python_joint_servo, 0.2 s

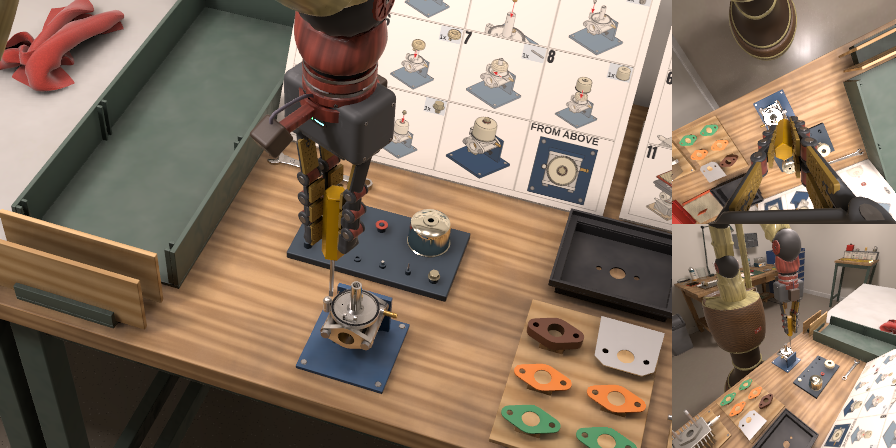R joints 17 8 31 94 1 47 12, 553 -151 173, 2 0 -100, 48 88 1, 19. Torso joints 246. Base. Camera -183 -324 947, 68 16 -71, 25 -97 2
arm.servo_j([0.289, 0.133, 0.536, 1.636, 0.013, 0.819, 0.204])
arm.gripper.move(0.019)
torso.move(0.246)
base.move(0.000, 0.000, 0.000)

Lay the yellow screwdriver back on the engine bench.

arm.servo_j([0.339, 0.135, 0.536, 1.612, -0.004, 0.742, 0.059])
arm.gripper.move(0.009)
